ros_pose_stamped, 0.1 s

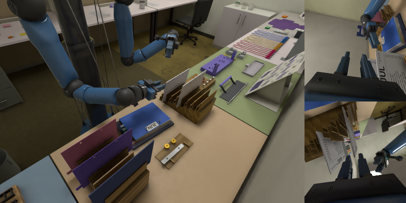R 456 130 168, -2 97 -23, -99 1 11, 21. L 375 264 270, 57 -82 0, 0 0 -100, 32. Base. Camera 869 -364 656, -50 53 -68, 70 72 5
right_pose: {position: {x: 0.4562, y: 0.1298, z: 0.1677}, orientation: {x: -0.527, y: 0.580, z: 0.467, w: 0.409}}
right_gripper: {position: 0.0205}
left_pose: {position: {x: 0.3753, y: 0.2635, z: 0.2703}, orientation: {x: -0.213, y: 0.675, z: -0.674, w: 0.213}}
left_gripper: {position: 0.0318}
base: {forward: 0.0000, left: 0.0000, turn_left: 0.000}

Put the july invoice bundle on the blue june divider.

right_pose: {position: {x: 0.4588, y: 0.1299, z: 0.1628}, orientation: {x: -0.553, y: 0.569, z: 0.450, w: 0.411}}
left_pose: {position: {x: 0.3751, y: 0.2635, z: 0.2704}, orientation: {x: -0.213, y: 0.675, z: -0.674, w: 0.213}}
base: {forward: 0.0000, left: 0.0001, turn_left: 0.000}
